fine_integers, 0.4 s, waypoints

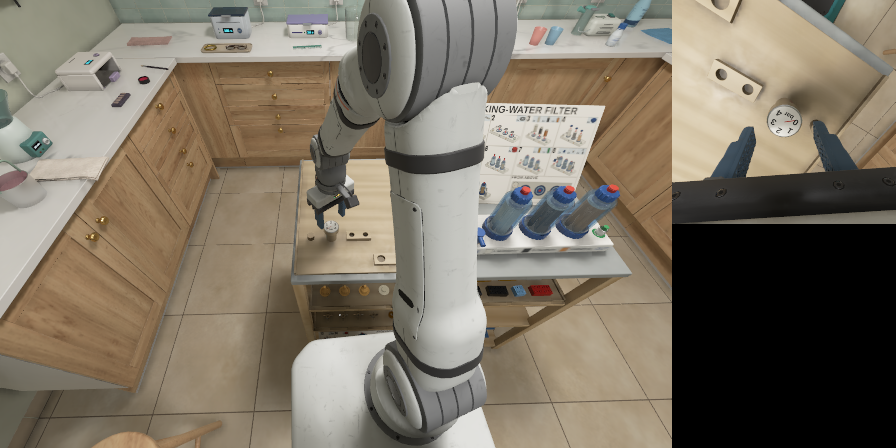R 474 108 105, 0 0 -100, -53 85 0, 60. Base. Camera -2 143 702, 60 -6 -80, -10 -100 0
47381,10775,10489,8616,-30187,-33,6007,0,0,0

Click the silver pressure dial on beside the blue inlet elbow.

47460,10843,6327,8615,-30191,-41,6007,1,-3,-2
